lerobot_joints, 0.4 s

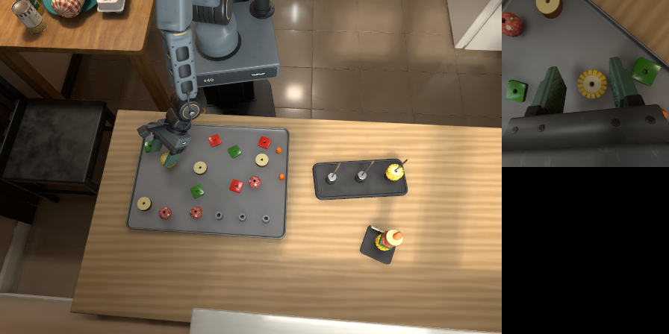R joints 18 27 133 -129 30 -22, 451 -202 914, 45 -55 -70, -78 -63 -1, 55. Torso joints 522. Camera 882 50 1865, -35 1 -94, 12 99 -4
{"j1.pos": 17.8, "j2.pos": 26.5, "j3.pos": 133.3, "j4.pos": -129.1, "j5.pos": 30.0, "j6.pos": -21.7, "grip.pos": 59, "t1.pos": 522.4}

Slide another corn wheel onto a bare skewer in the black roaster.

{"j1.pos": 18.1, "j2.pos": 27.1, "j3.pos": 133.0, "j4.pos": -129.5, "j5.pos": 30.7, "j6.pos": -21.1, "grip.pos": 59, "t1.pos": 522.4}
